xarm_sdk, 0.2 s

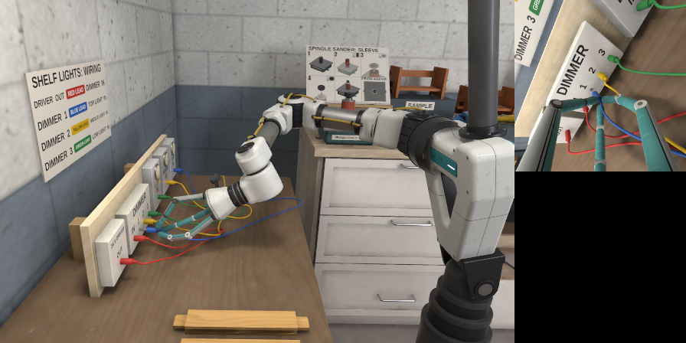R 762 -89 52, 88 1 -47, -47 0 -88, 8, tips 0 -11 200, 9 5 200, -9 5 200. Base. Camera 542 757 529, -2 -94 -35, -100 1 3
arm.set_servo_cartesian([762.1, -89.0, 51.6, -118.0, 0.3, -89.5])
arm.set_gripper_position(39)
arm.move_thumb(0.0, -10.6, 200.1)
arm.move_index(9.4, 4.7, 200.3)
arm.move_middle(-8.7, 5.3, 200.4)
base.move(0.0, 0.0, 0.0)

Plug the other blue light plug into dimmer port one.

arm.set_servo_cartesian([763.6, -89.5, 51.7, -118.0, 0.3, -89.5])
arm.set_gripper_position(0)
arm.move_thumb(0.0, -11.4, 200.0)
arm.move_index(8.6, 5.0, 199.1)
arm.move_middle(-2.7, 1.3, 199.4)
base.move(-0.2, 0.1, 0.0)
